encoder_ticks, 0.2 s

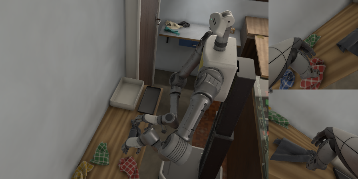R joints 30 0 -99 76 -37 -91 111, 438 154 62, 51 1 -86, 86 0 51, 64, tips 12 10 134, 25 90 135, 7 91 135, -11 91 132. L joints 28 82 -90 119 -16 -42 110, 427 388 103, 0 0 -100, -100 0 0, 49, tips 13 -18 134, 24 -84 135, 7 -83 135, -12 -84 131. Torso joints 906. Base. Camera 178 1222 1371, 21 -72 -66, -96 -29 1
2385,2045,921,2914,1624,1010,3310,64,12,10,134,25,90,135,7,91,135,-11,91,132,2362,2979,1019,3404,1864,1569,3303,49,13,-18,134,24,-84,135,7,-83,135,-12,-84,131,906,0,0,2048

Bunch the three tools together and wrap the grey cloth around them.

2391,2060,960,2984,1674,1003,3247,63,12,11,134,25,91,135,7,91,135,-11,92,132,2362,2978,1019,3404,1864,1569,3303,49,14,-18,134,24,-84,135,7,-83,135,-12,-84,131,906,0,0,2048
